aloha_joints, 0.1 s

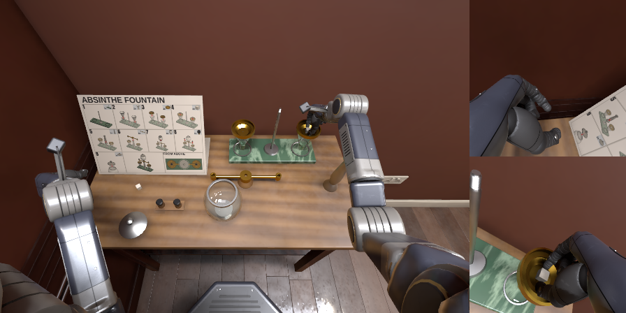R joints 24 43 -24 62 20 -65 2, 659 -272 146, 1 7 -100, 100 -4 1, 11, tips 15 29 124, 15 66 126, 7 43 70, -10 40 61, -21 39 56. L joints -25 -5 49 120 -23 -67 90, 422 443 221, 70 9 -70, 12 -99 0, 17, tips 15 -24 124, 15 -69 125, 6 -43 74, -10 -40 66, -21 -39 60. Torso joints 703. Base. Head 0 54. Camera 107 0 734, 59 0 -81, 0 -100 0
[-0.428, -0.094, 0.856, 2.094, -0.405, -1.178, 1.565, 0.18, 0.015, -0.024, 0.124, 0.015, -0.069, 0.125, 0.006, -0.043, 0.074, -0.010, -0.040, 0.066, -0.021, -0.039, 0.060, 0.412, 0.749, -0.426, 1.087, 0.344, -1.126, 0.032, 0.11, 0.015, 0.029, 0.124, 0.015, 0.066, 0.126, 0.007, 0.043, 0.070, -0.010, 0.040, 0.061, -0.021, 0.039, 0.056, 0.703, 0.000, 0.000, 0.000, 0.002, 0.941]

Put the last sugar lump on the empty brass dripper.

[-0.428, -0.094, 0.856, 2.094, -0.405, -1.178, 1.565, 0.18, 0.014, -0.024, 0.124, 0.015, -0.069, 0.125, 0.006, -0.043, 0.074, -0.010, -0.040, 0.067, -0.020, -0.039, 0.059, 0.412, 0.749, -0.426, 1.087, 0.344, -1.126, 0.032, 0.12, 0.015, 0.029, 0.124, 0.015, 0.066, 0.126, 0.007, 0.044, 0.073, -0.010, 0.039, 0.064, -0.021, 0.039, 0.058, 0.703, 0.000, 0.000, 0.000, 0.005, 0.941]
